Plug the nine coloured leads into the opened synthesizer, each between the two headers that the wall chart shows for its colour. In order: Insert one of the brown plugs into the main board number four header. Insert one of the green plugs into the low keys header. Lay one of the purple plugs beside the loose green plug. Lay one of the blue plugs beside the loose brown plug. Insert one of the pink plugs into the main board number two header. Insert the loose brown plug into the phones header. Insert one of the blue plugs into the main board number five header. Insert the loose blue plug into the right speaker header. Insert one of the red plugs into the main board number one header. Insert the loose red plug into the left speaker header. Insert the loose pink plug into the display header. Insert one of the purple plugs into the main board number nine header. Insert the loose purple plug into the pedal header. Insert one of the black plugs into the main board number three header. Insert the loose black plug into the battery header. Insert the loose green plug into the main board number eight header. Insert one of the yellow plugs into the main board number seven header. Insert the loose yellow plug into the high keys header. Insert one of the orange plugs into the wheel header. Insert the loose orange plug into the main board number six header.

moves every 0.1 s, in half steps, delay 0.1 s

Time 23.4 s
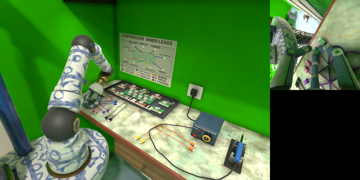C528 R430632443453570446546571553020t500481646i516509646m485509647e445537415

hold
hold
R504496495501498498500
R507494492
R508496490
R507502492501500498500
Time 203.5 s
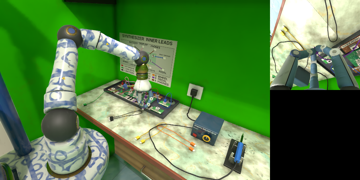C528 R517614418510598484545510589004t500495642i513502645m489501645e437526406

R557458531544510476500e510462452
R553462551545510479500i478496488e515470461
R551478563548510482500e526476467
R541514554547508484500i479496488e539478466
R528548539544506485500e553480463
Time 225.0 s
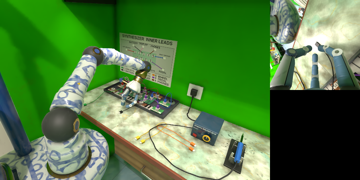C528 R488624434453575453552567553020t500482647i516509647m485509646e453550422

R480530486487500512500e520516503
R488522491490500509500e518514503
R496516494e515508501
R499512497e511500498
R500508500
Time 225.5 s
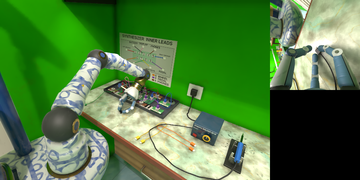C528 R484631431447566446546575546020t500482647i516509647m485509646e457554423

R500506500
hold
hold
hold
R499502502505496498500t500505500i495498500m503498501
R499504504509492493500
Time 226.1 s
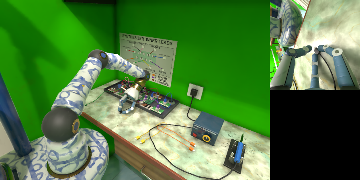C528 R484632431447566446546575547020t500482647i516508647m485508646e458554423

R497504503t500506500m504499500
R497504501t500502499i497500499m503501499
R500504500t500505497i492498496m509498496
R500504500t500508495i487495492m515495492
Rt500510494i483493490m517494490
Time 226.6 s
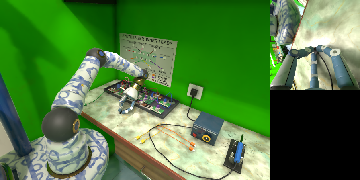C528 R484633432451570447547572551010t500489646i513505646m486504646e456552423

hold
Rt500504498m517495491
hold
hold
R500482500503500497500i482495490m517495490
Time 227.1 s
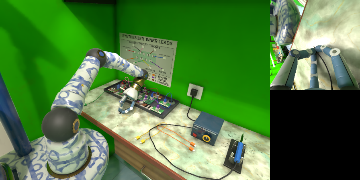C528 R484633432451570447547572551004t500495642i512502645m488502645e456553423

R500464500507500494500t500504498m518495490
R498438499513500490500
R504420501516500487500
R527410513522498481500e477432461
R553412529529498475500m518496490e488446463
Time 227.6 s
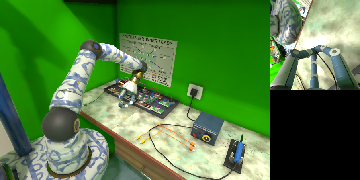C528 R484621432456577454552563557004t500495642i512502645m488502645e451541417

R580440544530498473500e511472476
R598472553529500475500t500503498i481496490e534500494
R604494564528500477500i481496489e543518506
R599502572529498475500e544524508
R588502583531498476500e539528511
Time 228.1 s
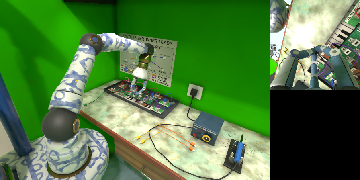C528 R506608445477594476563533571004t500495642i512503645m488502645e456536413

R570502596531500476500
R532502607532500474500
R491500612532498472500m519496490
R454490607532498472500
R438478600532500472500
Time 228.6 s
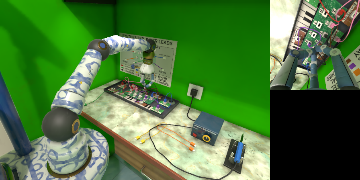C528 R520608472500600503565498576004t500495642i512503645m488502645e460541416

R436460598532500474500e421482499
R444454601532498474500e433494502
R456480603532498474500e443510510
R468516599532500474500
R479558571530500473500i481496489m519497489
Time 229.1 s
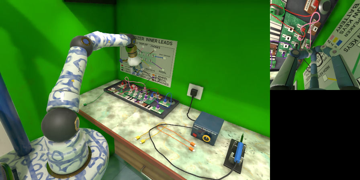C528 R507600500524592530559462571004t500495642i512503645m488502645e442539417

R489588534529498475500
R495588507522498481500
R499572497514500486500i480497489m519497490
R496548494507500492500t500502499
R494528493t500505497i482494490m518494490
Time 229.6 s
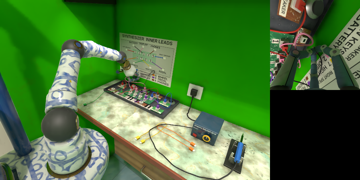C528 R505618510540578549549437561004t500495642i512503645m488502645e432543419

R493514491
R492510488
R490506487
R490504487
R493502491
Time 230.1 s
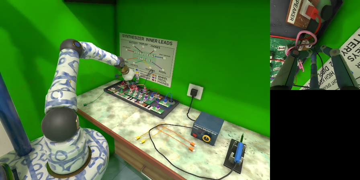C528 R502622508540577550548436560004t500495642i512502645m487502645e430542418

hold
hold
hold
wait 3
R497504501497500501500
R497508501492500503500
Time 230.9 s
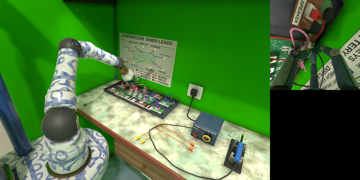C528 R502622507540577550548436560004t500495642i512502645m487502645e430541417

R501508503
R506506500
hold
hold
hold
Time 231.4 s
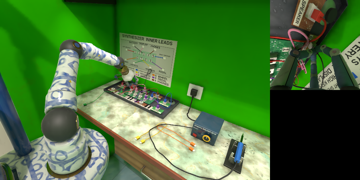C528 R502624507539579547549439562003t500496641i512502645m487502645e430543419

R499504502499498502500
R499510502
R499512502497498501500
R500512500
R502512501
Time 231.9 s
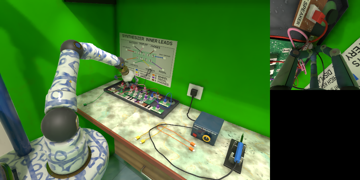C528 R502625507538580547549440563003t500496641i512503645m487502645e431543419

hold
hold
hold
R500516500t500506497i480492488m521493488
R502522501t500507496i478491486m523492486
R501522503
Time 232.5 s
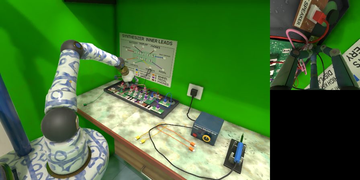C528 R501625507538580547549439563003t500497641i512503645m488502645e431543419

Rt500507496i477491486
hold
hold
R502508501t500505498i479492488m521492488
R500502500t500497501i488497494m512497494
Rt500486505i501504500m499504500
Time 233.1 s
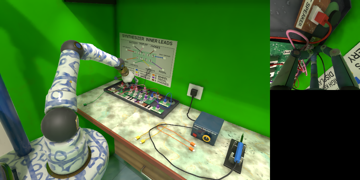C528 R501626507538580547549440563002t500498641i512503645m488503645e431544419

Rt500483505i506507501m495507501
R502502501t500483505i506508502m495508502
Rt500486504i506507502m495507502e497504501
Rt500491502i502502501m498503501
R497500497m499500500
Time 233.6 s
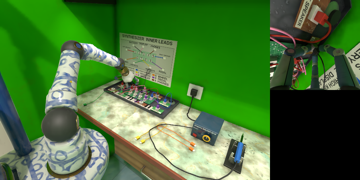C528 R502626507538580546549440563026t500479646i518511647m482511647e431544419

R491492490t500494502i499499500m501499500
R486482482t500495502
R481472478t500498501
R481464478t500504499
R490454487497500503500t500505499
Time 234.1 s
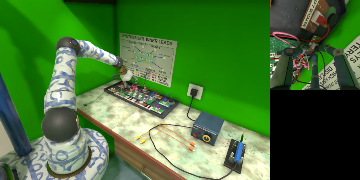C528 R498622503538580547549440563029t500474648i518511647m483510647e428540416

R498444495492502510500t500505499
R490430494486504518500
R475422482481506527500e512486492
R451438460475508531500e504484489
R428464442470508533500e499480485
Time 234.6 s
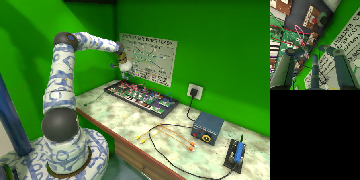C528 R493605498526589536559455567025t500480647i518511647m483510647e428534412

R413486432467508535500e494480483
R408502428467510535500e491484484
R405512425467510535500e489486485
R405514425469508535500t500501500i499499500m501499500e489488485
R405518425469508535500t500504499i495496498m505497498
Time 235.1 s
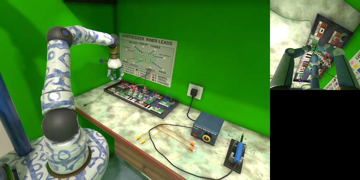C528 R469604479499600509573495569025t500480647i517511647m483510647e426529407

R407520425467510535500t500502500i499499500m501499500
R407524425465510534500
R408528428467510535500e494500500
R419534437467508535500e496510511
R435540447468508533500e501522524
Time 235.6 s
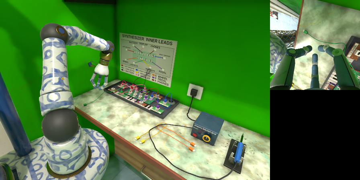C528 R443610459469594484574535558021t500482647i516509647m484509647e423526403

R457546466472508528500
R479546483477506521500
R494538493483504515500
R501526498490502509500
R501514498
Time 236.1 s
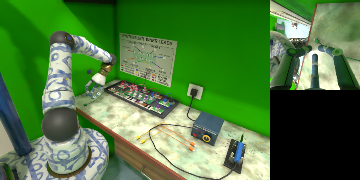C528 R435620452450580468567559544021t500482647i516509647m484509647e425533411

R500504500499500502500
hold
hold
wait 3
R486512497495498507500
R473524492491496512500
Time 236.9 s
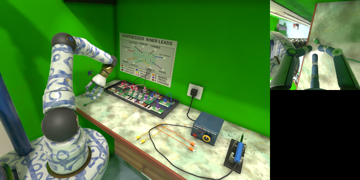C528 R435621452449579467566561544021t500482647i516509647m484509647e426535412

R468532490489496517500
R468534488488496519500
R478530489490496515500
R486524492493498512500
R494516498
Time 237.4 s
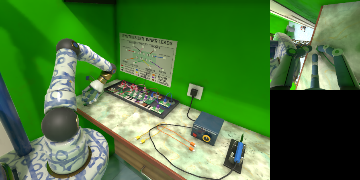C528 R427629449441568457556573540021t500482647i516509647m484509647e428542418

R500512500499500502500
R500510500
hold
R501502498
hold
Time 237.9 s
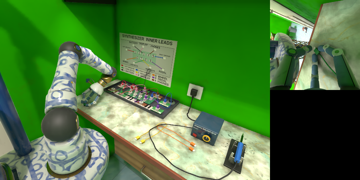C528 R426632449439566456553575539020t500482647i516509647m484509647e428545420

R500502500
Ri499501500
Rt500503500i497500500m502500500
R500502500t500505500i495499500m504499500
R500504500500502500500t500505500i495498500m504499500
R500506500t500504500i498500500m502500500
R500506500t500503498i495499498m504499498
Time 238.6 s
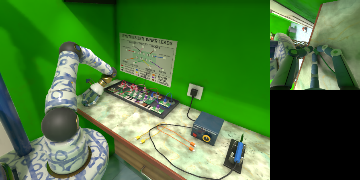C528 R426632449439566457554575538013t500486647i513506647m486506647e429545420

Rt500506496i489496494m510497495
Rt500510494i484494491m516494491
Rt500509495i483494490m517494491
hold
Rt500504498
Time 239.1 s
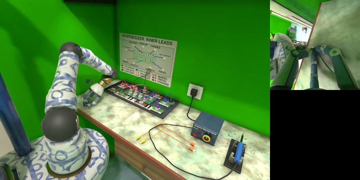C528 R426633449438566457554575538004t500495642i512503645m487503645e429546420

Rt500503498m517495491
hold
Rm517496491
R500498500t500504498i483495490
R500484500503500497500i482495490m518495490e488488491
R501466498507498492500e481470478
R503444497514498486500e479444460
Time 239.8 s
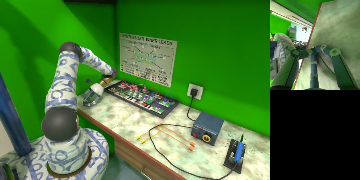C528 R426632449439567457554574539004t500495642i512503645m487503645e428545419

R516428498521498480500e479428445
R546432496527496474500m518496490e487428439
R579448494531494469500e496436443
R604468493531494469500e504448450
R616482493532494467500e511460459
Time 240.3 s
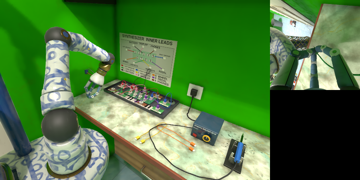C528 R436617449455585472566552554004t500495642i512503645m487503645e424528405

R622492496530494467500e515468467
R622496496529494468500e516474474
R620494499529494468500m519496490e518478477
R620490506530494467500e517482479
R618480518530496467500
